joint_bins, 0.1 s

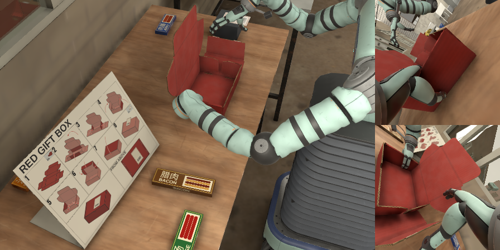R joints 40 30 -8 114 75 -107 30, 535 -172 167, 19 -1 -98, 77 62 14, 81, tips 13 -31 89, 18 110 89, 4 111 91. L joints 50 36 -34 70 114 -75 -57, 570 132 20, 20 -18 -96, 3 98 -18, 7, tips 13 -29 103, 17 -49 103, 3 -48 104. Torso joints 219. Base. Camera 249 1127 1033, 23 -66 -72, -94 -33 0

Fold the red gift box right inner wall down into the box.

127 131 133 121 141 133 108 255 128 128 128 128 128 128 128 128 128 128 128 128 128 128 128 128 2 128 128 128 128 128 128 128 128 128 128 128 128 128
